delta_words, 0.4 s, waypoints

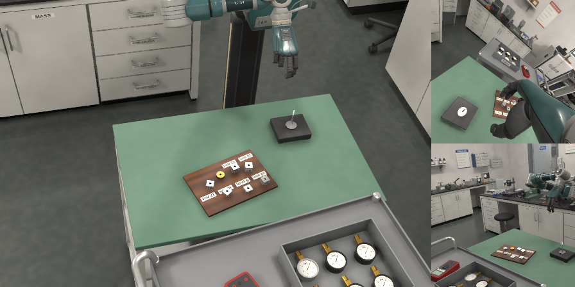R 290 1239 1423, 0 100 1, 23 1 -97, 63, tips 15 7 124, 24 83 126, 6 87 125, -10 40 66, -21 39 60. Base. Camera 2351, 4 75 66, 100 -5 0

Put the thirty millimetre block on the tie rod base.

R left 34 down 70 near 67 cw 1 close 17t500510500i500492500m501489500r500500500l500500500 B500500500
